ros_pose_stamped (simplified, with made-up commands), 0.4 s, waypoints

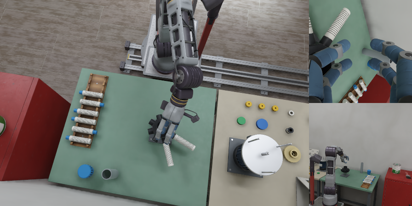R 825 60 973, 70 -16 -70, 65 -27 71, 31, tips 18 -23 147, 18 24 147, -18 23 147, -18 -23 146. Base. Camera 963 44 1804, -30 -5 -95, -17 99 0
pose: {position: {x: 0.8254, y: 0.0598, z: 0.9730}, orientation: {x: 0.754, y: 0.529, z: 0.261, w: 0.289}}
gripper: {position: 0.0308}
thumb: {thumb_x: 0.0185, thumb_y: -0.0233, thumb_z: 0.1467}
index: {index_x: 0.0184, index_y: 0.0235, index_z: 0.1466}
middle: {middle_x: -0.0184, middle_y: 0.0232, middle_z: 0.1466}
ring: {ring_x: -0.0184, ring_y: -0.0232, ring_z: 0.1465}
base: {forward: 0.0000, left: 0.0000, turn_left: 0.000}

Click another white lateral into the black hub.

pose: {position: {x: 0.8234, y: -0.0732, z: 1.0347}, orientation: {x: 0.735, y: 0.558, z: 0.249, w: 0.295}}
gripper: {position: 0.0310}
thumb: {thumb_x: 0.0185, thumb_y: -0.0230, thumb_z: 0.1467}
index: {index_x: 0.0184, index_y: 0.0228, index_z: 0.1459}
middle: {middle_x: -0.0184, middle_y: 0.0230, middle_z: 0.1466}
ring: {ring_x: -0.0184, ring_y: -0.0233, ring_z: 0.1465}
